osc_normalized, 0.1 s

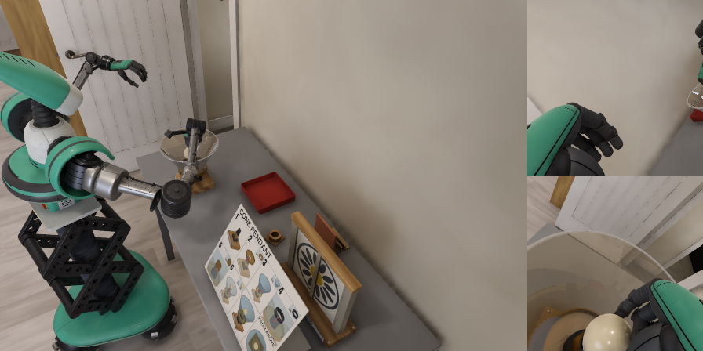R 477 -139 179, -1 0 -100, 40 92 0, 33, tips 15 13 124, 15 78 125, 6 44 65, -9 41 58, -21 40 52. L 507 263 338, 37 -52 -77, -45 63 -63, 35, tips 15 -22 124, 21 -72 125, 4 -72 125, -12 -72 121, -28 -75 109. Base. Camera -185 -1209 1141, 54 52 -66, 71 -71 2

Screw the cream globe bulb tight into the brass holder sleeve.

[0.004, -0.003, -0.005, -0.001, 0.002, -0.312, 0.61, 0.000, 0.000, 0.000, 0.000, 0.000, 0.000, 0.000, 0.000, 0.000, -0.003, 0.005, -0.006, -0.003, 0.006, -0.006, 0.000, 0.000, 0.000, 0.000, 0.000, 0.000, 0.28, 0.000, 0.000, 0.000, 0.000, 0.000, 0.000, 0.000, 0.000, 0.000, 0.000, 0.000, 0.000, 0.000, 0.000, 0.000, 0.000, 0.000, 0.000]
